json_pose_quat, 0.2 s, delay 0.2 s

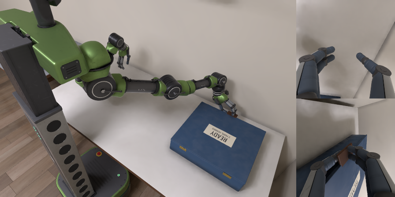R 732 -594 93, 1 -82 -57, 1 -57 82, 9, tips 0 -13 145, 12 13 147, -12 13 147. L 538 178 172, 1 0 -100, 97 25 1, 53, tips 0 36 145, 12 -34 146, -12 -35 146. Base. Camera -229 -797 965, 53 51 -67, 70 -71 2
{"right": {"position": [0.732, -0.594, 0.093], "rotation": [0.466, 0.885, 0.006, 0.003], "gripper": 0.009, "thumb": [0.000, -0.013, 0.145], "index": [0.012, 0.013, 0.147], "middle": [-0.012, 0.013, 0.147]}, "left": {"position": [0.538, 0.178, 0.172], "rotation": [0.001, 0.612, 0.791, 0.003], "gripper": 0.053, "thumb": [0.000, 0.036, 0.145], "index": [0.012, -0.034, 0.146], "middle": [-0.012, -0.035, 0.146]}, "base": [0.000, 0.000, 0.000]}

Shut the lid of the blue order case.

{"right": {"position": [0.732, -0.595, 0.092], "rotation": [0.464, 0.886, 0.005, 0.004], "thumb": [0.000, -0.014, 0.145], "index": [0.012, 0.014, 0.146], "middle": [-0.012, 0.014, 0.147]}, "left": {"position": [0.538, 0.177, 0.172], "index": [0.012, -0.035, 0.146]}}
